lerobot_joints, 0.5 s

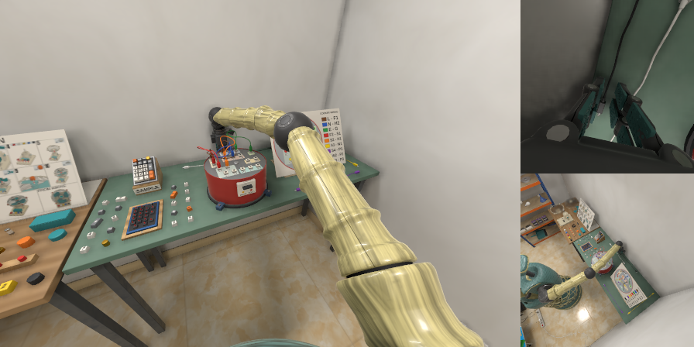R joints 108 9 51 43 125 72 -69, 1051 -94 25, 15 1 -99, -98 -9 -15, 21. Torso joints 389. Base. Head -18 34. Camera 135 -28 496, 79 -26 -56, -31 -95 0
{"j1.pos": 107.6, "j2.pos": 8.6, "j3.pos": 51.2, "j4.pos": 43.1, "j5.pos": 125.1, "j6.pos": 72.4, "j7.pos": -69.2, "grip.pos": 19, "t1.pos": 388.7, "forward.pos": 0.0, "left.pos": 0.0, "turn_left.pos": 0.0, "pan.pos": -18.0, "tilt.pos": 34.0}

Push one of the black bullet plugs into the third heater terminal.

{"j1.pos": 107.3, "j2.pos": 8.6, "j3.pos": 51.2, "j4.pos": 43.1, "j5.pos": 124.9, "j6.pos": 72.1, "j7.pos": -69.1, "grip.pos": 19, "t1.pos": 388.6, "forward.pos": 0.1, "left.pos": 0.0, "turn_left.pos": 0.0, "pan.pos": -17.9, "tilt.pos": 34.0}
